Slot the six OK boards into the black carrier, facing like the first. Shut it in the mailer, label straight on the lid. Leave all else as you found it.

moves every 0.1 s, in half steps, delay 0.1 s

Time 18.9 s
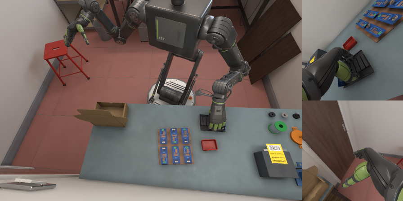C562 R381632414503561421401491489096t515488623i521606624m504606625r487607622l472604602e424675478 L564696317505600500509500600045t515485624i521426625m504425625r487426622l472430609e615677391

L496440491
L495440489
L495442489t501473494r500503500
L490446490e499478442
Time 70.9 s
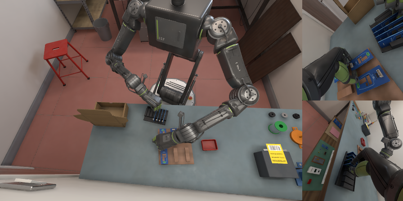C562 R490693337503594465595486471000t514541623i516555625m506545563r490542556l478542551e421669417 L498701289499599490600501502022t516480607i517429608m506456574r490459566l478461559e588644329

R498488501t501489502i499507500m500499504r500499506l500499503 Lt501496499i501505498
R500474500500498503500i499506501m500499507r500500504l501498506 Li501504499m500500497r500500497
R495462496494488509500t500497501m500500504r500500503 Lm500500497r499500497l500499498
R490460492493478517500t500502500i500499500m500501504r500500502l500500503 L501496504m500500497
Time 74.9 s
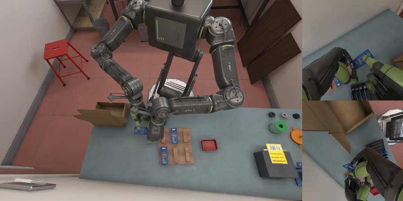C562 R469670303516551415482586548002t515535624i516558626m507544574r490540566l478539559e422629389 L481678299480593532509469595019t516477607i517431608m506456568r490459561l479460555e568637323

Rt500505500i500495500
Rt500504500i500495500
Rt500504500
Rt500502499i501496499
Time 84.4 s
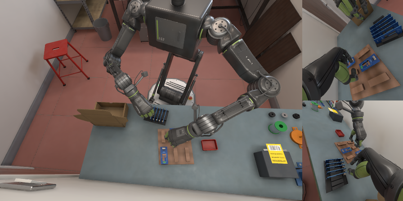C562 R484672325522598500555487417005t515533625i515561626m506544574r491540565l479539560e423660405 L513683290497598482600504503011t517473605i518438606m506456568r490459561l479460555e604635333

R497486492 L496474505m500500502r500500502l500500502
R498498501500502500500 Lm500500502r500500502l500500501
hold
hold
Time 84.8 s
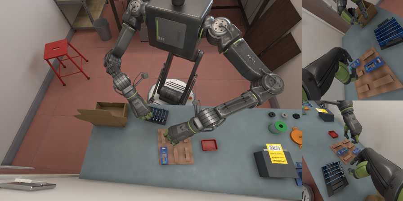C562 R483670322526596504545491411005t515533625i515561626m506544574r491540566l479539560e425658401 L512678290495597477600506505013t517473606i517434608m506457573r490459565l478460559e606633334

R500498503500500500500 Ll501501501
hold
Lt499506500i499494499
L500508503502500499500t499510501i499491499
L498520501503502498500
L498530501505504497500t499504500
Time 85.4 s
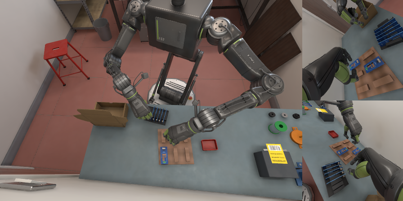C562 R483670322526596504545491411005t515533625i515561626m506544574r491540566l479539560e425658401 L512679290496597478600506505021t517478607i517428607m506457574r490459566l479461560e606633334

L500536500505504497500
L498540501505502497500
L498538501505502497500
L498526501503502498500
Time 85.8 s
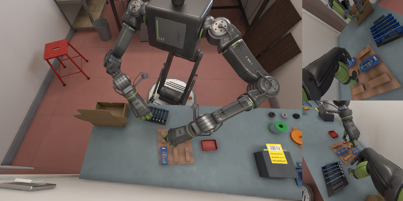C562 R483670322526596504545491411005t515533625i515561626m506544574r491540566l479539560e425658401 L512687290498598482600503503026t516482607i516424607m506457574r490459566l479461560e603636333

L500514503502502499500
hold
hold
L498498501500500500500
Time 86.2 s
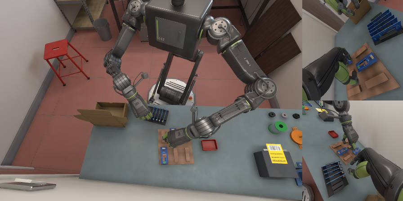C562 R483670322526596504545491411005t515533625i515561626m506544574r491540566l479539560e425658401 L512691290499599484600502502026t516482607i516424607m506457574r490459566l479461560e602638333

hold
hold
hold
L501512502
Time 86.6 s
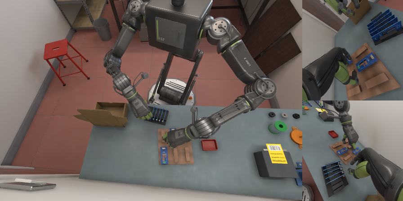C562 R483670322526596504545491411005t515533625i515561626m506544574r491540566l479539560e425658401 L512692290498599484600502502026t516482607i516424607m506457574r490459566l479461560e602638333

L501528502
L498534501
L498532501
L500524503
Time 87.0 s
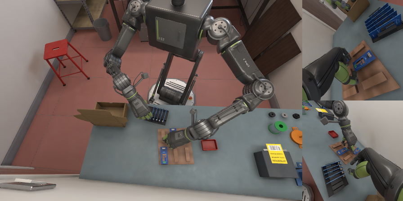C562 R483670322526596504545491411005t515533625i515561626m506544574r491540566l479539560e425658401 L512698289499599484600502502026t516482607i516424607m506457574r490459566l479461560e601640333

L500512503
L500504503
hold
hold
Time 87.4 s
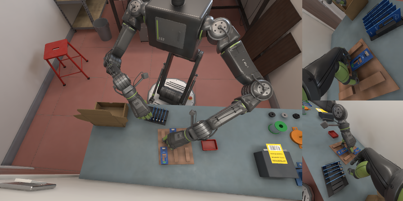C562 R483670322526596504545491411005t515533625i515561626m506544574r491540566l479539560e425658401 L512701289498599484600502502026t516482607i516424607m506457574r490459566l479461560e601641333

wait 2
R496486491508514494500 L500498503t501495500i501505501
R494472477518530487500
R492462467526540482500 Li501505500
R491456462531548478500 Li500505500
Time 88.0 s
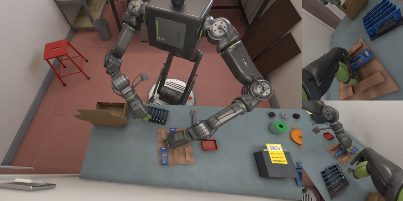C562 R483666319533594509531498405005t515533625i515561626m506544574r491540566l479539560e426657399 L512701289498599484600502502020t517478607i517429608m506457574r490459566l479461560e601641333

R490454461534552479500 Lt500502499i500502499
R490454461534552479500 Lt500499499i501503498m500500498r500500498l500500498
R490456461533552477500 Li501502498m500500497r500500497
R488454462533552477500 Lt500496499i500504499m500500497l500500497
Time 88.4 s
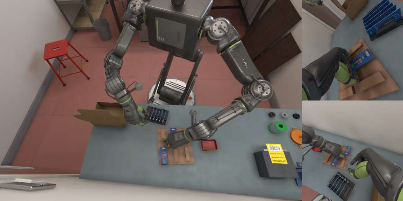C562 R481656310553583515494521402005t515533625i515561626m506544574r491540566l479539560e431649390 L512701289499599484600502502020t517479606i517431607m506457573r490459565l479461559e601641333

R489456464532550480500 Lm500500497r500500497
R494462467531548481500 L500494503m500500497l500499498
R510484479521536485500e515468480 L500488503t500498500r500499498
R522504490513522491500e506482491 L498476501
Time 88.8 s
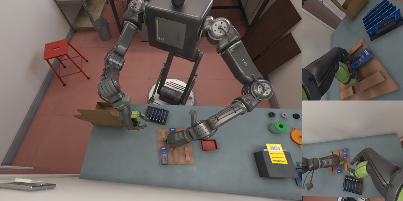C562 R480648301571570510466546418005t515533625i515561626m506544574r491540566l479539560e436640383 L512700289499599484600502502018t517477606i517431608m506456569r490459561l478460556e601641333

R520512498507510495500e505496497 L500452503
R517512503 L498430504
R509508506 L498410504497498502500
L496404505489494505500e516462499
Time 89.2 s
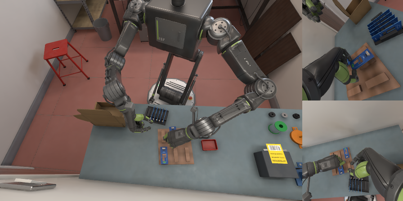C562 R485650300573567509462551423005t515533625i515561626m506544574r491540566l479539560e437638382 L512689289498599484600502502018t517477607i517431608m506457569r490459561l478460555e602638333

L490412507475488513500
R500498503 L484426511460480520500
L481438515454478525500
L480442517452480526500
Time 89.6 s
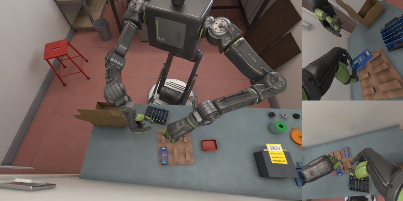C562 R485651300573568509462551423005t515533625i515561626m506544574r491540566l479539560e437639382 L510671290490592461598516512018t517477607i517431608m506457569r490459561l478460555e608632335

L479444515452478526500e508552521
L475442513449476528500e489584522
L478444510451476527500e479586522
L480446509451476527500e470580521
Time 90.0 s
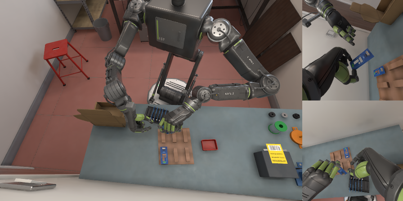C562 R485651300573568509462551423005t515533625i515561626m506544574r491540566l479539560e438639382 L504658292482569430590541516018t517477607i517431608m506457569r490459561l478460555e610642340

L486458508462482519500e470564516
L492476506476488512500e478542510
L496490501489494505500e488518504
L498496501e496506501
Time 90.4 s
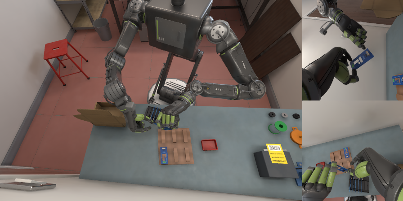C562 R485651300573568509462551423005t515533625i515561626m506544574r491540566l479539560e438639382 L502650292483548414581556515018t517477607i517431608m506457569r490459561l478460555e605655343

hold
L500498503
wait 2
R511498505501498504500
R522498504500496507500e507484493
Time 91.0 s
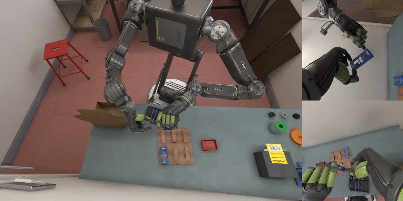C562 R485651300573568509462551423005t515533625i515561626m506544574r491540566l479539560e438639382 L502650292483547414581556515018t517477607i517431608m506457569r490459561l478460555e605655343

R528502505499496508500e501482494
R523506506499496506500e498484497
R517510507e497492500
R512510506e497496500
